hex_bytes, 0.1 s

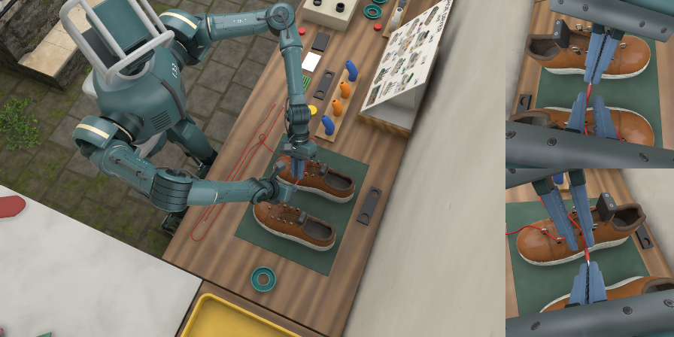R 102 1272 526, 59 73 34, 77 -39 -50, 2. L 120 1260 569, 2 81 -59, -78 38 50, 12. Base. Camera 1392, -2 90 43, 100 2 0

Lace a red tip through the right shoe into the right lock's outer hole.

800800800800800800FFF8087FC7FE800800800E38800800800
